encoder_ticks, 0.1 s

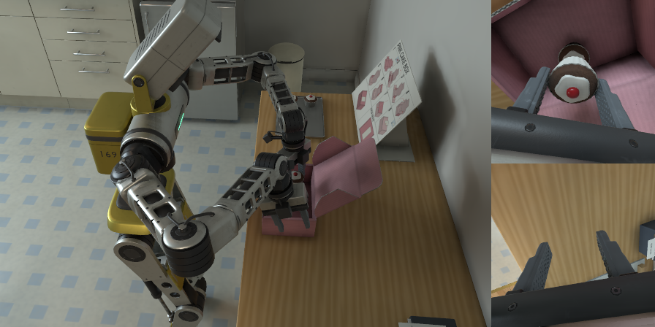R joints 113 55 -107 123 -94 78 -23, 425 -204 233, 31 0 -95, 95 1 31, 57. L joints 80 32 -88 105 77 -82 37, 434 75 127, 11 -8 -99, 60 80 0, 56. Torso joints 453. Base. Camera 377 -956 1140, -7 73 -68, 100 9 -1
3332,2679,831,3446,973,2930,1784,57,2964,2409,1041,3244,2920,1110,2470,56,453,0,0,2048

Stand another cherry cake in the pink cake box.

3332,2680,831,3446,973,2929,1783,57,2962,2304,1046,3160,2913,1106,2467,53,453,0,0,2048
